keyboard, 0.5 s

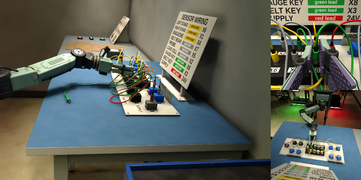R -1 316 1220, 97 19 18, 18 1 -98, 12. Base. Camera 397, 3 32 95, 100 -9 0

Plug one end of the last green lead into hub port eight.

> d2 s15 x12
